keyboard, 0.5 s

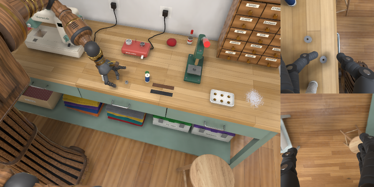R -42 770 28, 0 100 0, 27 0 96, 126, tips 0 -75 145, 23 74 147, 0 74 147, -23 74 147. L -154 916 735, 41 90 -16, -36 0 -93, 39, tips 0 29 145, 23 -100 131, 0 -27 146, -23 -100 131. Camera 984, -1 82 58, 100 1 0

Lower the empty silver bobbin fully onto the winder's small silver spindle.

L> a14 f38 w14 x5 thumb 0 0 1 index 0 1 0 middle 0 -1 1 ring 0 1 0
